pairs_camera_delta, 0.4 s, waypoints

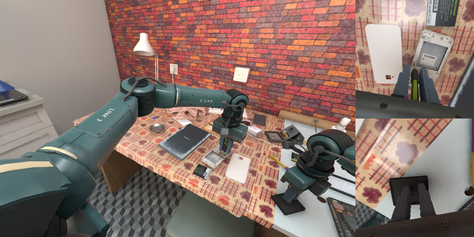R 345 236 447, -1 85 53, 94 -18 30, 15. L 186 120 577, 1 86 51, -73 -34 59, 18. Base. Head 35 30. Camera 455, 0 -86 -51

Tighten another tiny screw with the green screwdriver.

R: position x=+0 y=+6 z=+3 rotation rx=+0.0 ry=+0.3 rz=+0.1 grip=-6 | L: position x=+0 y=+3 z=+2 rotation rx=-0.4 ry=-46.1 rz=-27.2 | base forward=+0 left=+0 turn_left=+0.0
